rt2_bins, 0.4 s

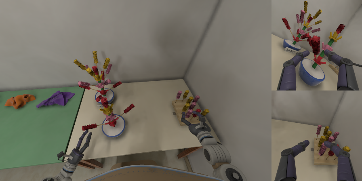R 356 -350 220, 93 -11 -35, -6 -99 16, 41, tips 0 -29 146, 0 28 147. L 322 245 153, 85 -45 26, -51 -62 60, 41, tips 0 29 146, 0 -28 146. Base. Head -6 49. Camera 90 -7 764, 66 -7 -75, -10 -99 0

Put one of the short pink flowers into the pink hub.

0 135 101 119 157 141 95 171 128 128 128 128 128 128 128 128 128 128 128 128 172 128 128 128 128 128 128 128 128 128 128 128
